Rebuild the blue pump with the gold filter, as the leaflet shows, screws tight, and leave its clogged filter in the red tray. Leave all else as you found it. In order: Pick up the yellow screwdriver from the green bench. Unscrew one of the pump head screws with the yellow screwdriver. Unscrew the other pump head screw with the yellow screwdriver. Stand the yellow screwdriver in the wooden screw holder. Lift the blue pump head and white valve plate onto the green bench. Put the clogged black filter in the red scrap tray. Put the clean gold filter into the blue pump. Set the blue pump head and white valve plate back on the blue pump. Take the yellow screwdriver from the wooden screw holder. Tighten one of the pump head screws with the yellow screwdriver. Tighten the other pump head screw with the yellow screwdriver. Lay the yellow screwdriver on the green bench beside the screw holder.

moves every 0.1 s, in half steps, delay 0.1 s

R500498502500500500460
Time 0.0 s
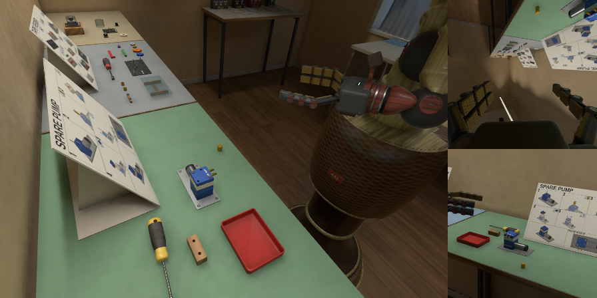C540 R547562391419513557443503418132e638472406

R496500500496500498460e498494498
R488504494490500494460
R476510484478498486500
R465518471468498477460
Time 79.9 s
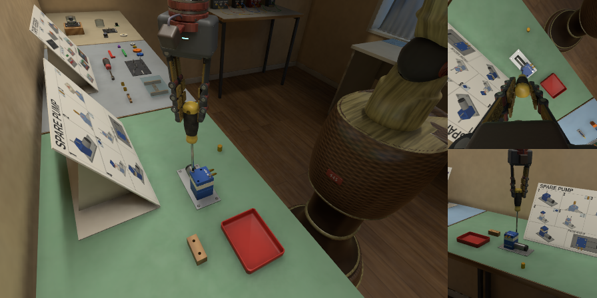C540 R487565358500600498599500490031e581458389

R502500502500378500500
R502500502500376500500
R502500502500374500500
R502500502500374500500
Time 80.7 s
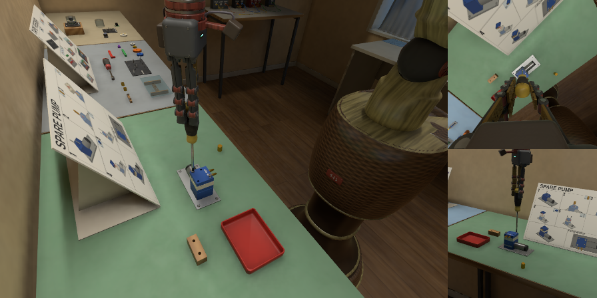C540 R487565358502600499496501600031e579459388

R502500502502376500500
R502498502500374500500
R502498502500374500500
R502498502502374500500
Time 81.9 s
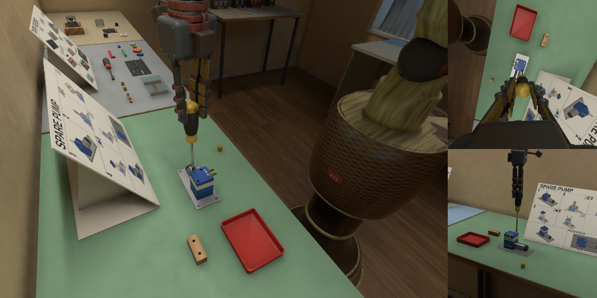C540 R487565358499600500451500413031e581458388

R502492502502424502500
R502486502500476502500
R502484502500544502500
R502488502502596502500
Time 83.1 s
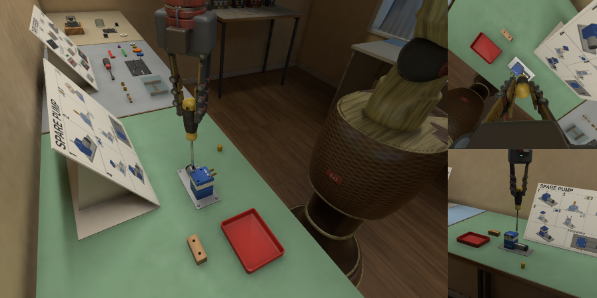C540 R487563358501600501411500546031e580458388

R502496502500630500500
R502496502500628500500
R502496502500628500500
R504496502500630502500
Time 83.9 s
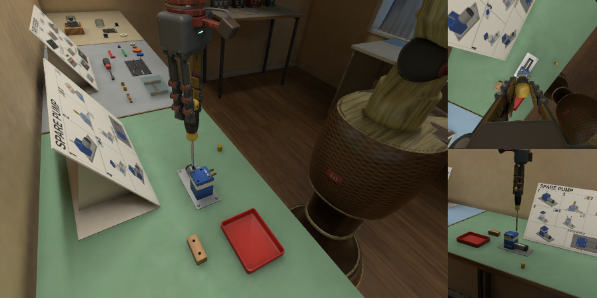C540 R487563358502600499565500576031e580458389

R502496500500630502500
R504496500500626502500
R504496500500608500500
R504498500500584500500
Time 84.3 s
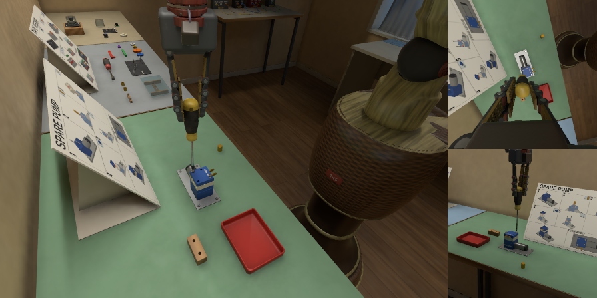C540 R487563358500600498600500501031e581457389

R502504502500548500500
R502510500
R502506502500504500500
hold
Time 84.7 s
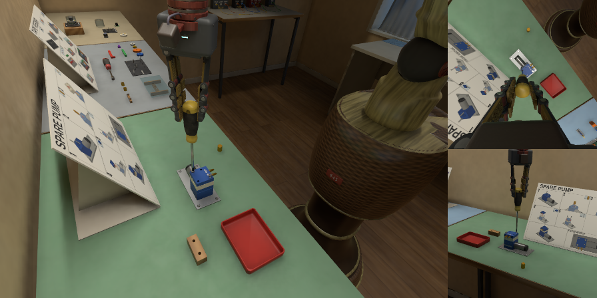C540 R487565358500600498598500480031e581458389

hold
hold
R502500500500452500500
R502500500500404500500
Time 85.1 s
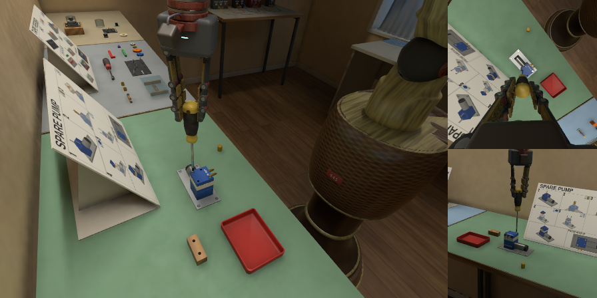C540 R487565358500600498599500489031e581458389

R502500500500376500500
R502500502500374500500
R502500502500374500500
R502500502500376500500
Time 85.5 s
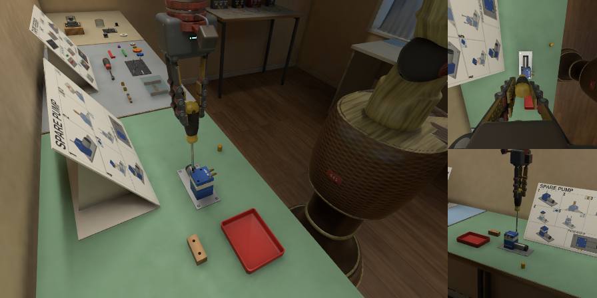C540 R487565358501600498573500568031e580458389

R502500502500376500500
R502500502500374500500
R502500500502374500500
R502500500502374500500
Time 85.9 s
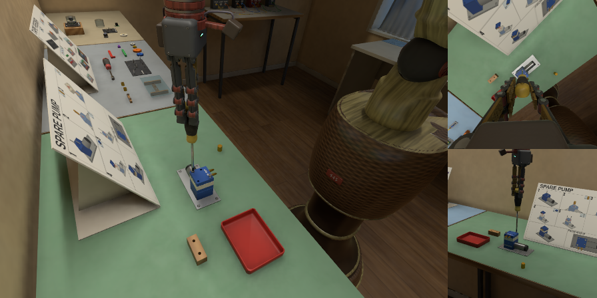C540 R487565358502600499496501600031e579459388

R502500500502374500500
R502500502500374500500
R504498502500374500500
R504498502502376500500
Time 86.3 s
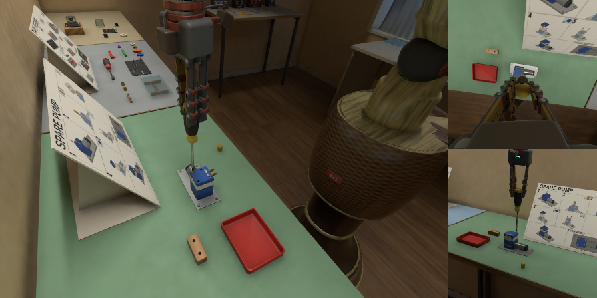C540 R487565358501600501421501562031e579459388

R502498502502376500500
R502498502502376500500
R502498502502376500500
R502498502502376500500
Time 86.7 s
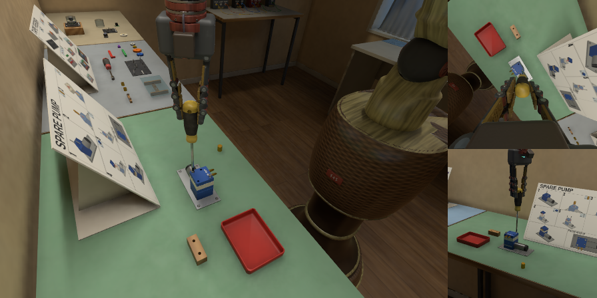C540 R487565357500600501402500480031e580458388

R502498502502376500500
R502498502500376500500
R502498502500376502500
R502498502500382502500
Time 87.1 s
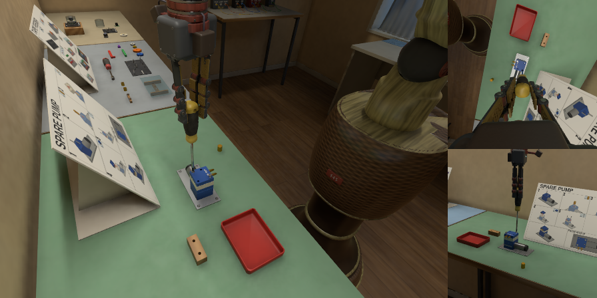C540 R487565358499600501451500413031e581458388

R502492502502422502500
R502486502502476502500
R502484502502544502500
R502488502500596500500
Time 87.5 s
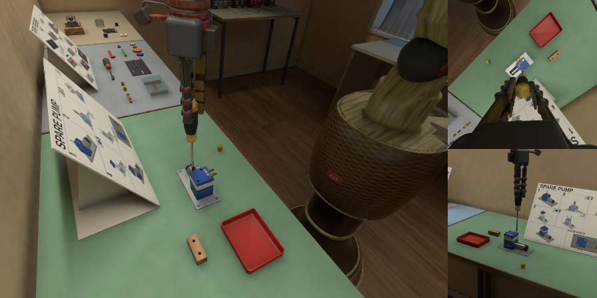C540 R487563358498600501472500404031e582457388

R502494500500624500500
R502498500500628500500
R502498500500628502500
R502496500500630502500
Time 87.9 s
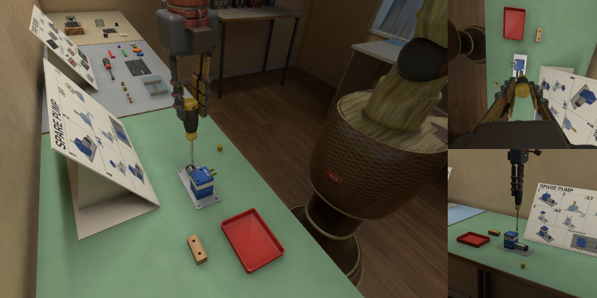C540 R487563358499600502409500460031e581458388

R502494502500630500500
R502496502500628500500
R502498502500628500500
R502496502500630500500
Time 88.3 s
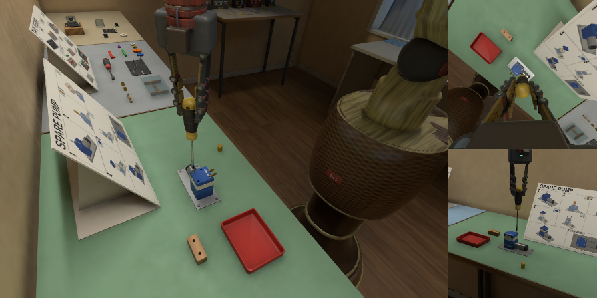C540 R487563358501600502411500546031e580458388

R502496502500630500500
R502496502500628502500
R504496500500628502500
R504496500500630500500
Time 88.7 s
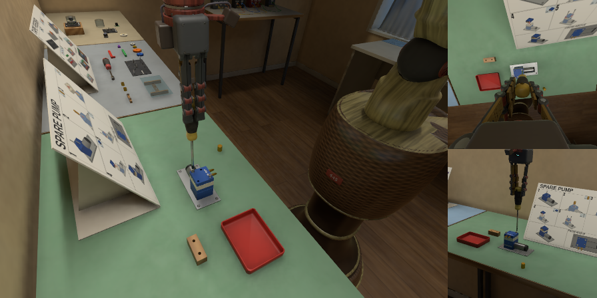C540 R487563358502600500481500598031e580458388

R504496500500630500500
R502498502500628500500
R502496502500628502500
R504496502500630502500
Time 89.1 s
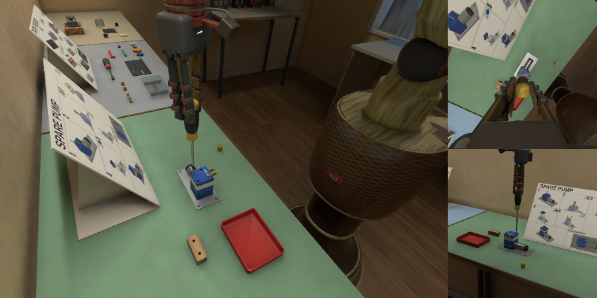C540 R487563358502600499565500576031e580458389

R504494500500630502500
R504496500500626500500
R502496500500608500500
R502498500500584500500
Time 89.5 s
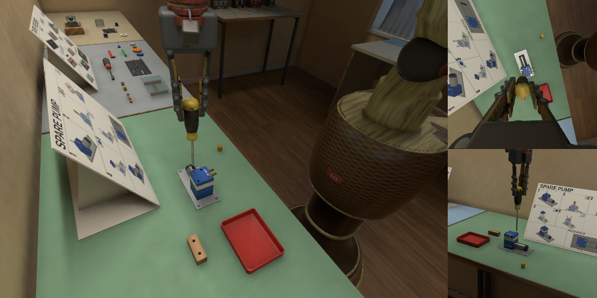C540 R487563358500600498600500502031e581458389

R502504500500548502500
R502508500
R504506502500504500500
R502500502
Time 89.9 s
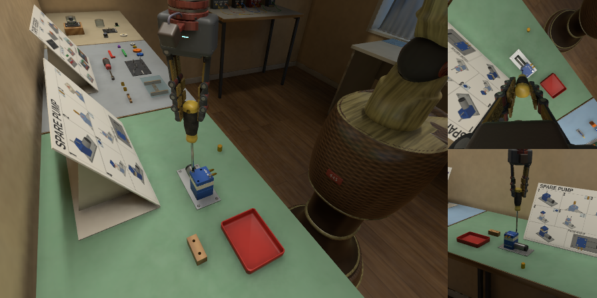C540 R487565358499600498598500480031e581458389

hold
hold
R502500500500452500500
R502500502500404500500
R502500502500376500500
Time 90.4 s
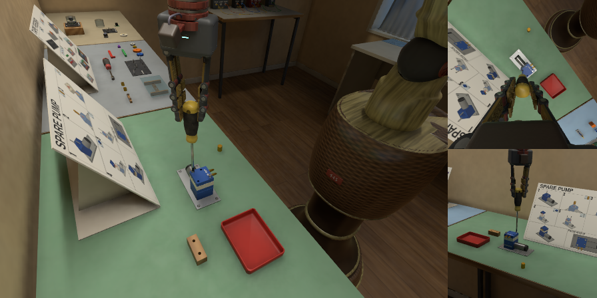C540 R487565358500600498600500499031e580458389

R502500502500374500500
R502500502500374500500
R502500502500376500500
R502500502500376500500
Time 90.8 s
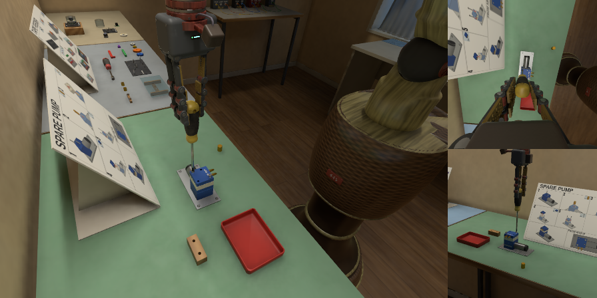C540 R487565358501600498565501576031e580458389

R502500500502374500500
R504500500502374500500
R504500502502374500500
R502500502500374500500
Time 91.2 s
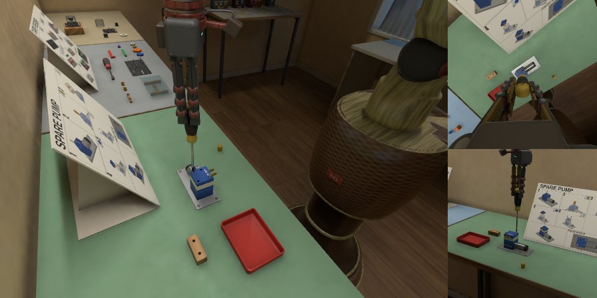C540 R487565358502600500485500599031e579459388

R502500502500374500500
R502500502502376500500
R502498502502376500500
R502498502502374500500
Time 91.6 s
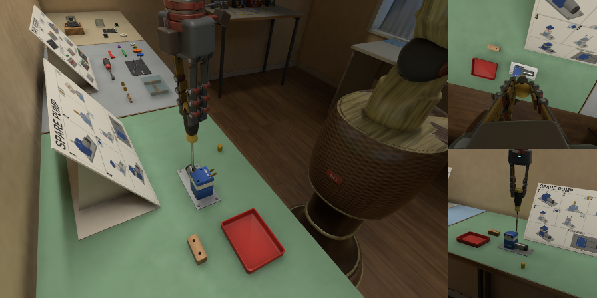C540 R487565358501600501415501553031e579459388

R502498502502374500500
R502498502502376500500
R504498502502376502500
R504498502502376502500
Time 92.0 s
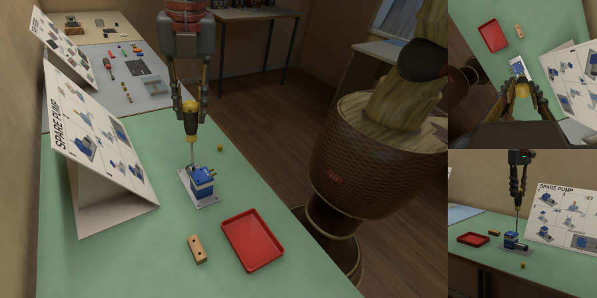C540 R487565357500600501405501470031e580458388

R502498502502376502500
R500498502502376500500
R500498502502384500500
R502492502500424500500
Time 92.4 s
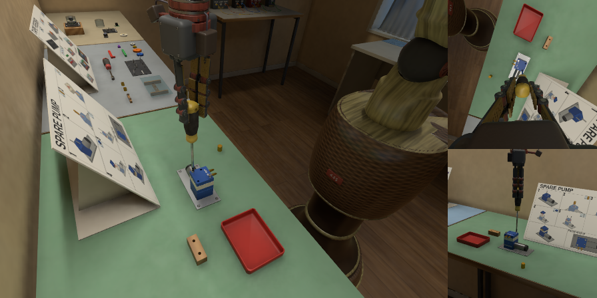C540 R487565357499600501461500408031e581458388

R502486502500476502500
R502484502502544502500
R502488502502596502500
R504496500500622500500
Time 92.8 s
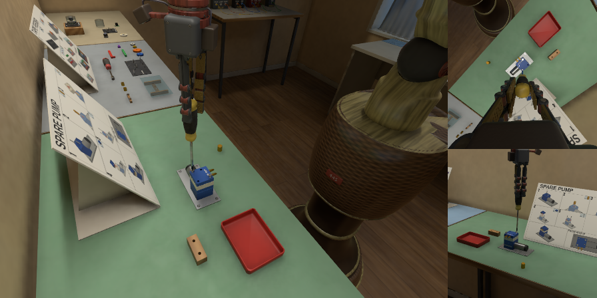C540 R487563358498600501463501407031e581457388

R502498500500628500500
R502496500500628500500
R502496502500630502500
R502496502500630502500
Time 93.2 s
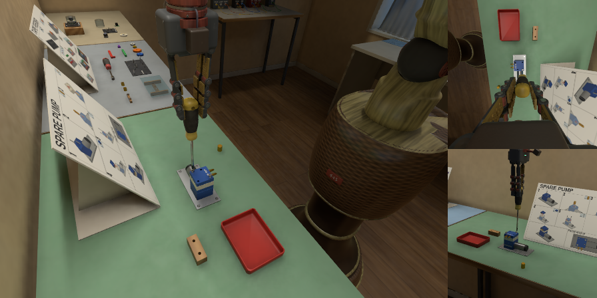C540 R487563358500600502405501470031e581458388

R504496502500628500500
R502496500500628500500
R502496502500628500500
R502496502500630500500
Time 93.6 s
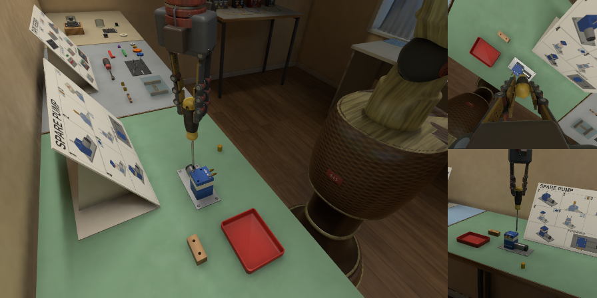C540 R487563358501600502417500556031e580458388

R502496502500630500500
R502496502500630502500
R502496500500628502500
R504496500500628502500
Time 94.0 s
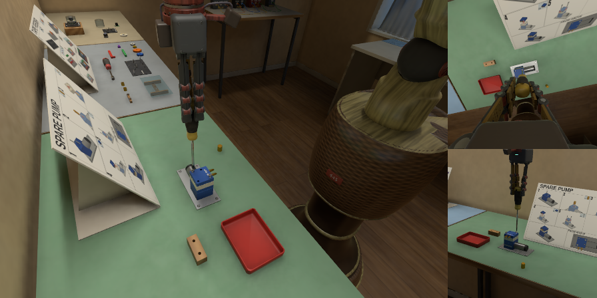C540 R486563358502600500492500600031e580458388

R504496500500628500500
R504496502500630500500
R502496502500630500500
R502496502500630502500
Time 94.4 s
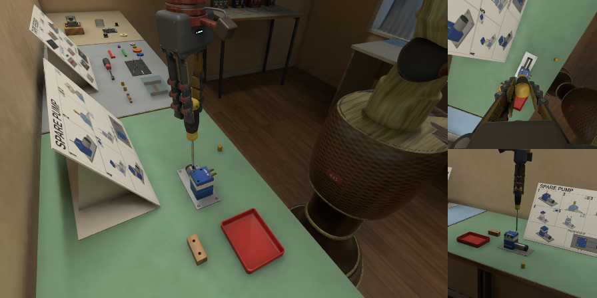C540 R487563358501600499573500568031e580458389

R504496500500626502500
R504496500500608502500
R504498500500584500500
R502504500500548500500
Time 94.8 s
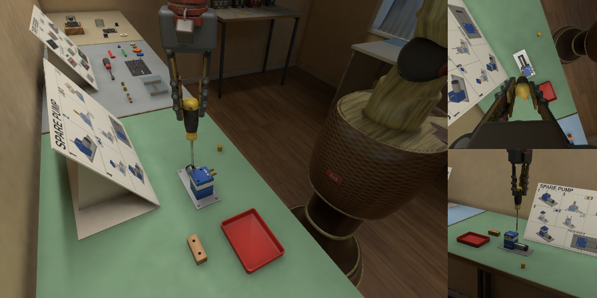C540 R487563358499600498600501494031e581457389

R502510500
hold
R502500502500500500500
hold
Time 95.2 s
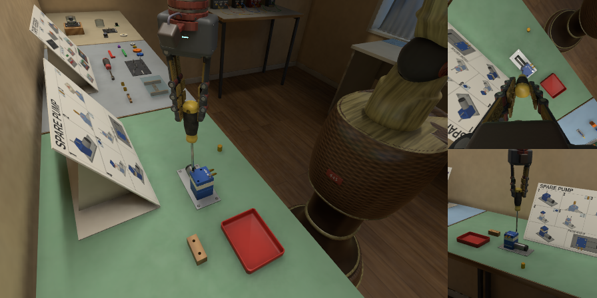C540 R487565358499600498598500480031e581458389

hold
R502500502500452500500
R502500500500404500500
R502500500500378500500
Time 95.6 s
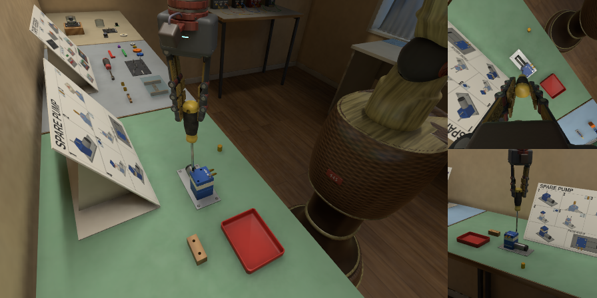C540 R487565358500600498600500500031e580458389

R502500500500376500500
R502500502500374500500
R502500502500374500500
R504500502500374500500
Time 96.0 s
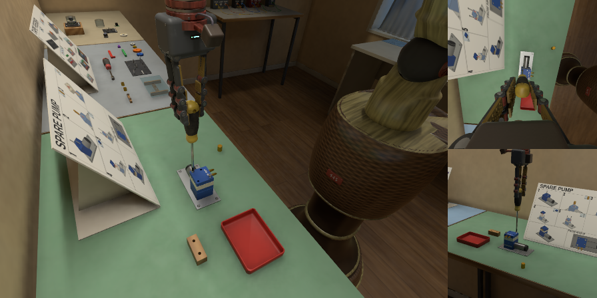C540 R487565358501600498565500576031e580458389

R502500502500374500500
R502500502500374500500
R502500502502376500500
R504500502502376500500
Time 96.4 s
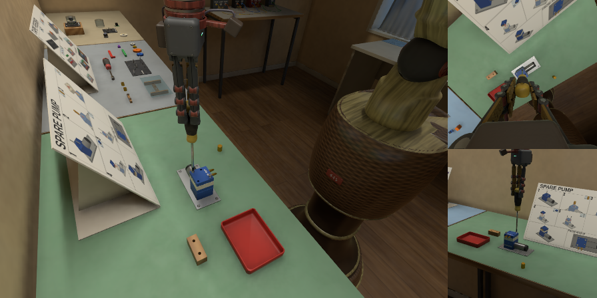C540 R487564358502600499485501599031e579459388

R504500502502374500500
R502500502502374500500
R502500502502374500500
R502500502502374500500
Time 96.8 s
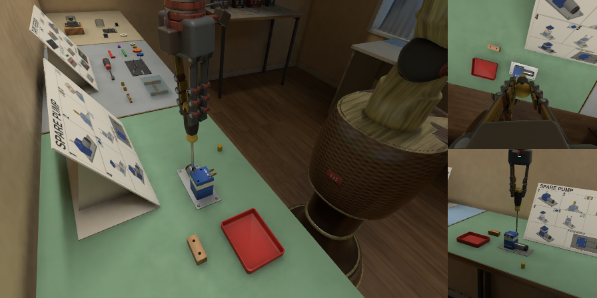C540 R487564358501600501415501553031e579459388

R502500502502374500500
R502500502502376500500
R502500502502376500500
R504500502502374502500
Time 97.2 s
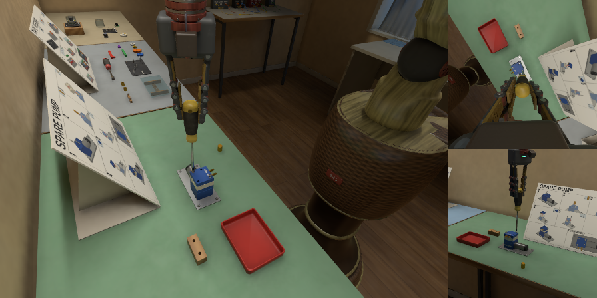C540 R487564357500600501404501470031e580458388

R504500502500374502500
R502500502500374502500
R502500502500382500500
R502500502502422500500
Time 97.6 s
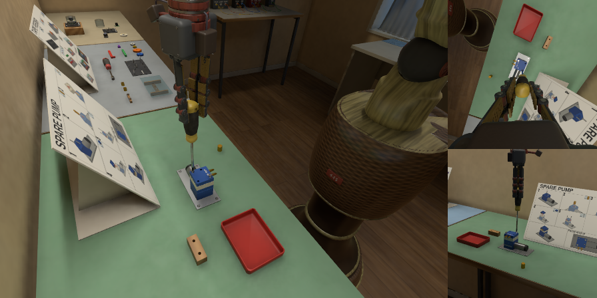C540 R487564357499600501461500408031e581458388

hold
R502500502500494502500
hold
Re494518498
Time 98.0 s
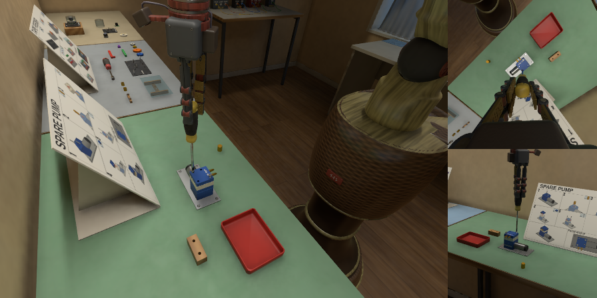C540 R487564357499600501483500401031e581458388

hold
hold
hold
R502492502
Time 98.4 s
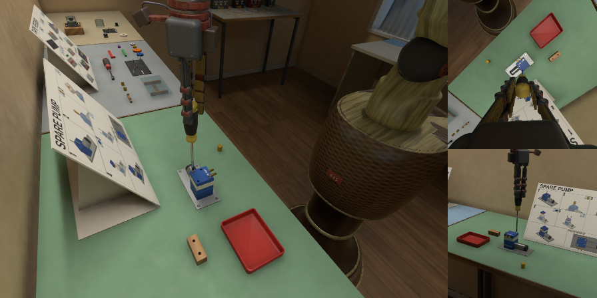C540 R487564357499600500483500401031e581458388

R502484502
R506478500500504504500
R514476498498512506500
R530478493492530514500
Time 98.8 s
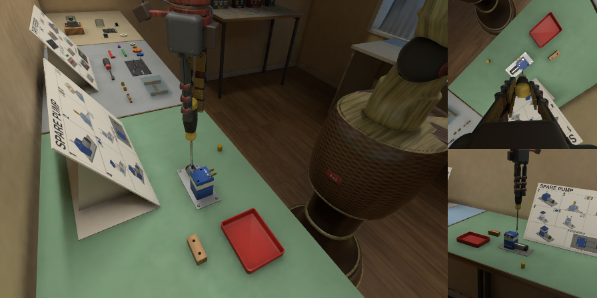C540 R487562357497600500480499402031e584457389

R544482489486546520500
R556488485480556524500
R560496481476562526500
R560504479470564523500
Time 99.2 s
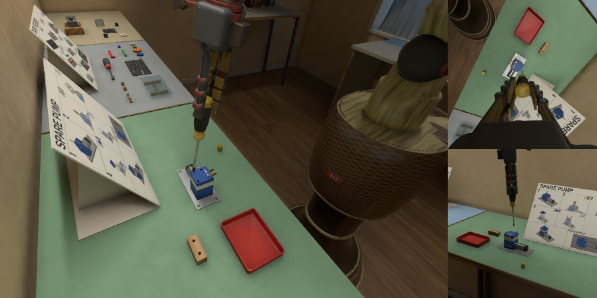C540 R497560354479597491448482417031e601449393

R558508479468566521500
R550512475464566515500
R543512471462570507500
R529514463460574497500
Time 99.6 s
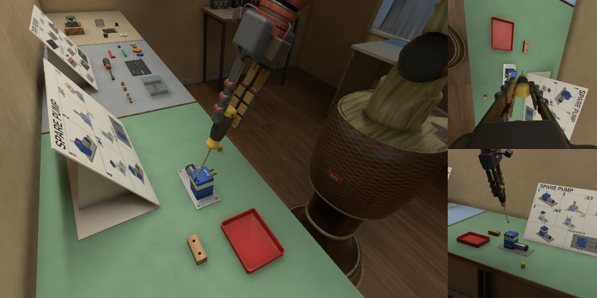C540 R508563349462591483421458456031e616446397

R517512454460578487500
R509514448460578479500
R501510446464578475500
R491506442475574472500
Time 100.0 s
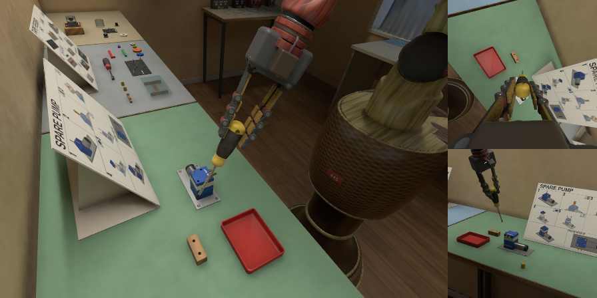C540 R510566339462590480408465515031e614447394

R479502438485568468500
R467504433493564464500
R461508431497564462500
R457510431501564462500
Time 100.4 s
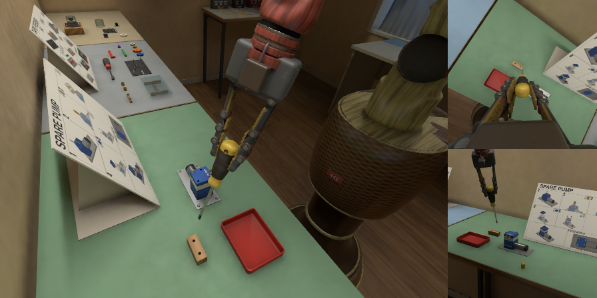C540 R504568325479597489419489558031e598453382

R459512433505564464500
R463518441507558470500
R469524451508548478500
R481524470506532486500
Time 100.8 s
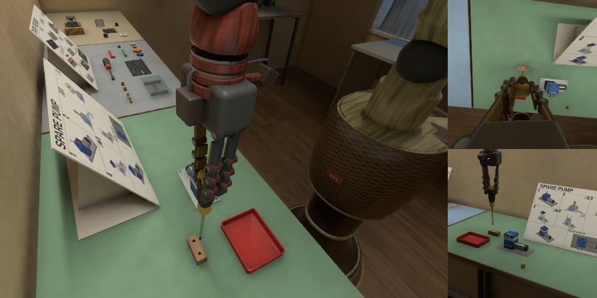C540 R496572312499600499447500585031e580466368

R490518486502518494500
R498508498
hold
hold
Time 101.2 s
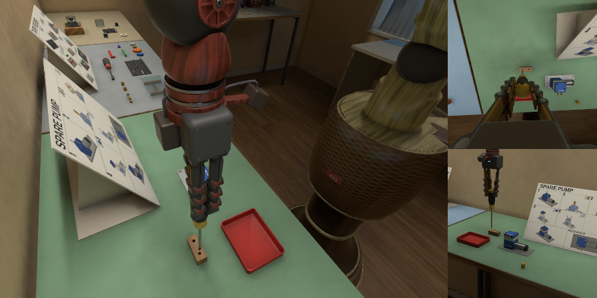C540 R495575310501600500454500589031e576470365

hold
hold
hold
hold
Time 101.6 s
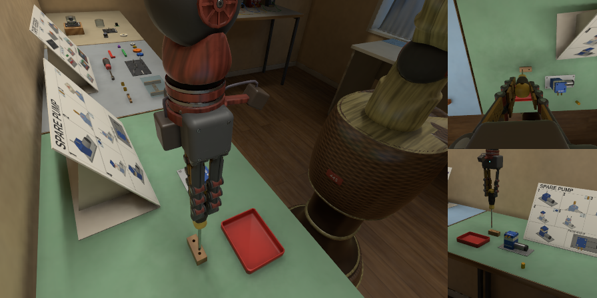C540 R494575310501600500454500589031e576470365

R502494506
hold
hold
hold
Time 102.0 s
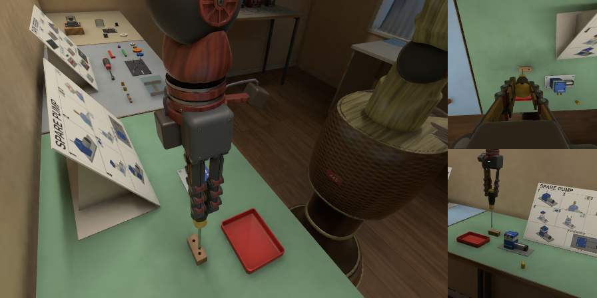C540 R494575310501600500454500589031e576470365

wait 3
R500498502500502498500
R500504502500504498500
R500508502500504500500
R502510502500506500500
